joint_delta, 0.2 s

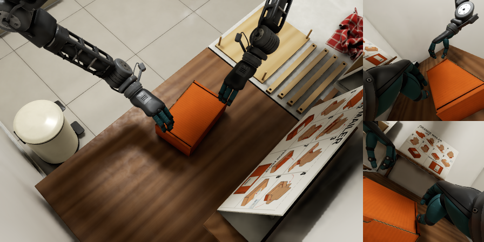R joints -38 42 -42 96 63 46 -36, 194 -202 116, 53 18 -83, 81 17 56, 31, tips 15 25 124, 21 67 125, 4 76 125, -12 68 122. L joints -15 37 -49 107 -125 18 130, 224 14 141, 12 -31 -94, -35 87 -34, 12, tips 15 -32 125, 21 -61 126, 4 -57 126, -12 -63 121. Torso joints 642. Base. Camera 580 -443 1079, -34 27 -90, 53 84 5

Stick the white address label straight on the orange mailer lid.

R513503549504545477498494t501504499i500498500m500495500r500500500 L500498501500497502502490t500495500i500506500m500506499r500504500 B500500500
